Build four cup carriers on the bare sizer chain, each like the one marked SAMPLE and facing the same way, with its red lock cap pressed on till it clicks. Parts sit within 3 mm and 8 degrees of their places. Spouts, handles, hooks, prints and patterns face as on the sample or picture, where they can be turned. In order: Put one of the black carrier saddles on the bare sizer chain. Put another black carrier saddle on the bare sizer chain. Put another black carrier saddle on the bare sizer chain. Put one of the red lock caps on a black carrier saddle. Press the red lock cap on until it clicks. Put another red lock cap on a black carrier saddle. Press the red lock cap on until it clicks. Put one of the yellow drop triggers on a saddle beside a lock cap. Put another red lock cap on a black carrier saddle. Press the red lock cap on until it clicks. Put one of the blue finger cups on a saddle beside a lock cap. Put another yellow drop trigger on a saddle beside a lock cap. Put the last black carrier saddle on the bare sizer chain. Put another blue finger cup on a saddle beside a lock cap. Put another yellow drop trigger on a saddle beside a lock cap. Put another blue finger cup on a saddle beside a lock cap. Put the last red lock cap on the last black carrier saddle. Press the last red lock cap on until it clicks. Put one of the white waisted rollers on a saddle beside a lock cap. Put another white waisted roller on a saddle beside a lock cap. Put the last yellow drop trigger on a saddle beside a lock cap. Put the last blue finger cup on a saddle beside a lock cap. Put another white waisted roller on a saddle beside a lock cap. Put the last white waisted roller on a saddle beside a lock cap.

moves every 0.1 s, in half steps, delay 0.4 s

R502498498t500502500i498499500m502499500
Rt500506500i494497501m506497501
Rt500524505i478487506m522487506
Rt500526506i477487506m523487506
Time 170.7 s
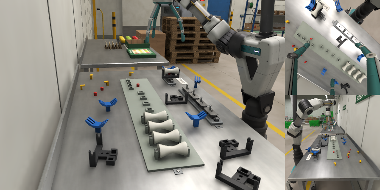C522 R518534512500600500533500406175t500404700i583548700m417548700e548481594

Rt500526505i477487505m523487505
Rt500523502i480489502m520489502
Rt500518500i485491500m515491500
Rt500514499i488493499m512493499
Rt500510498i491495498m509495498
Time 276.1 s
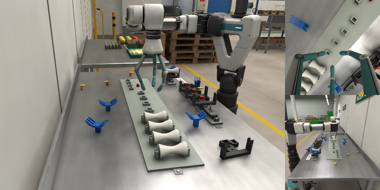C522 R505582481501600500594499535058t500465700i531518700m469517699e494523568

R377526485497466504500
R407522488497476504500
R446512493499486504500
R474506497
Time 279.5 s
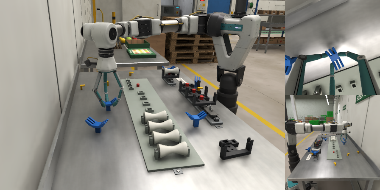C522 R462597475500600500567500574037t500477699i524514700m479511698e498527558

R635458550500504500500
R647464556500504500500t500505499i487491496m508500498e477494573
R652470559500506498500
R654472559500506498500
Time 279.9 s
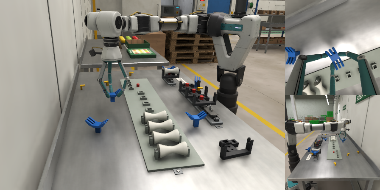C522 R469587478500600500567500574037t500477699i525515700m479512699e496523562

R656476558503508496500t500507498i487492496m507496498
R654480558502508498500
R654484558502508498500
R654486558502508498500
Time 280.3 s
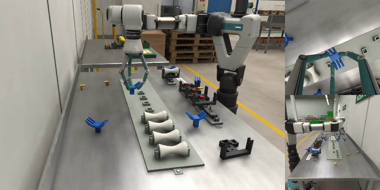C522 R491582486499600499569501572037t500477699i525514700m480512699e492522574

R654490559
R654492558500506498500i488490496m508500498
R654496558500506498500e503498482
R654498558500506498500
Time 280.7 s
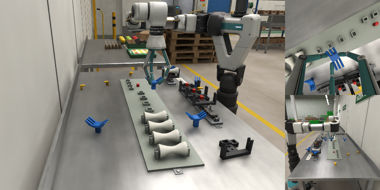C522 R515579495499600499572501570036t500478699i524515700m480510699e490522579

R647504556502506498500
R635512552
R603526540
R569536526500502498500
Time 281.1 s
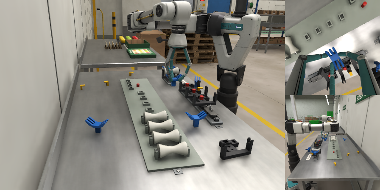C522 R538578504499600499574501567036t500478699i525515700m480510698e491522577

R536530514
hold
Ri488490496m508501498
hold
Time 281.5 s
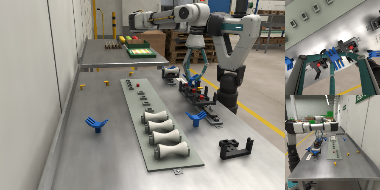C522 R558580511499600500576501565036t500478699i525515700m480510698e493522570

Ri487492496m506497498
hold
hold
R502500498502502500500
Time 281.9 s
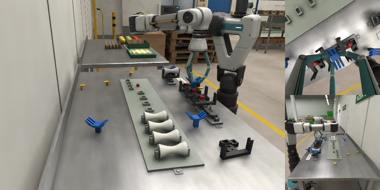C522 R561584513500600500576500565036t500478699i525515700m481511698e493524569

R500500498
R500502498504504501500m507500499
R500502498504504503500
R502504498
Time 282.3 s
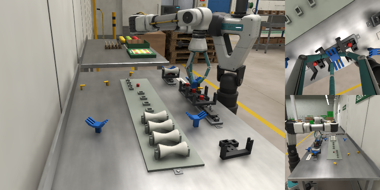C522 R561584513500600500576500565035t500478699i524515700m480509698e493524569

R502508498
R502510500i488490497
R502512500
R502514500502500500500
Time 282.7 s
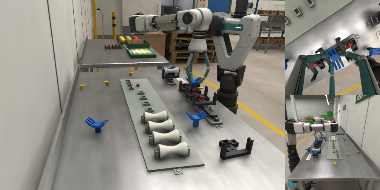C522 R560584512500600501577499563035t500478698i524515700m481509698e494524568

R504518499
R505518497504500501500
R505518497504500503500
hold
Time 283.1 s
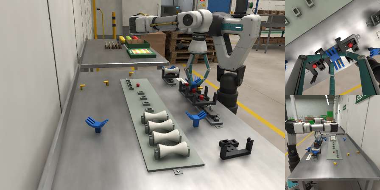C522 R560586512499600502578499563035t500478699i525515700m481509698e494525567

hold
hold
hold
Rt500504499i491493497m505500499
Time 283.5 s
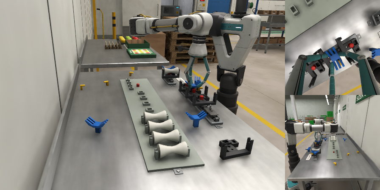C522 R560589512499600504578498563035t500478698i525515700m481510698e494526566

R504498501500498500500t500501500i497498500m502500500
Rt500499500i501500500m499500500
R502494500500500500500t500499500i501500500m499501500
R502476500t500498500i501501500m498501500
R498454502t500498500i501501500m498502500
R481440505500498500500t500493500i504502499m494504500
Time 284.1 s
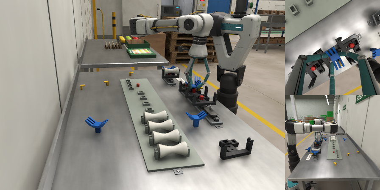C522 R560590512498600504577499563036t500478699i526515700m481510698e494527566

R456440510500496500500t500492500m493505500e483452552
R417452520500494500500i502501500m494505501e474448589
R383466528500490500500t500497501i499500500m496503501e469462620
R360480534500486500500i499499500e470486635
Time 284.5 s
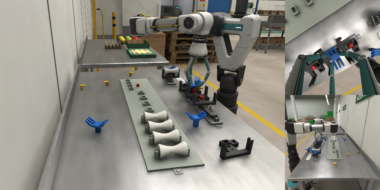C522 R560587512499600504577498563041t500475699i527516701m479511698e494525566

R349490537500484498500e476502638
R345496538500482500500t500499500
R345500538498480500500
R345502540498478500500
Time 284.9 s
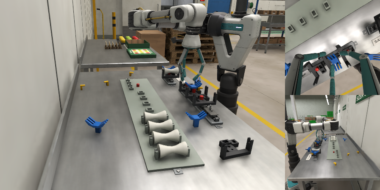C522 R550579514499600504576499565054t500467699i530518700m472516699e491518576

R343504539498476500500
R343506539500476500500
R343508538500474502500
R345508538500474502500
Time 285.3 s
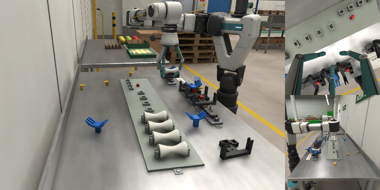C522 R526578520500600503569498572055t500466700i530517700m471516699e488519596

R345510538498474502500
R345512540498474502500e507502544
R345516540498474502500
R345518540498476502500
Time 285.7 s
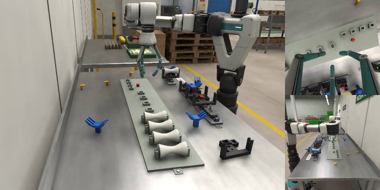C522 R501580526500600503559498580055t500466700i530517700m471516699e488521611

R345518538498476502500
R345520538498478502500
R345520538500478502500
R347522538500480502500
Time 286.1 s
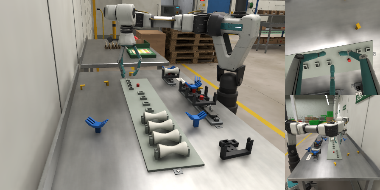C522 R476582532500600502548498588055t500466700i530517700m471516699e489522618

R349522537500482502500
R353524537500484502500
R366528535500486502500
R398534527
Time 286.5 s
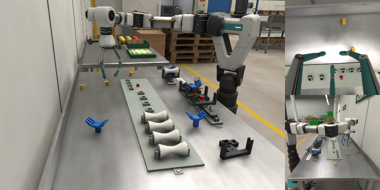C522 R451585538501600501537499593055t500466700i530517700m471516699e489522617

R434540517499494504500
R468530509
R489518504
hold
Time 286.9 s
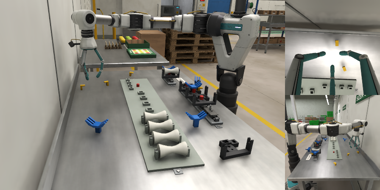C522 R428589543502600500528499596055t500466700i530517700m471516699e488523608

hold
hold
hold
hold
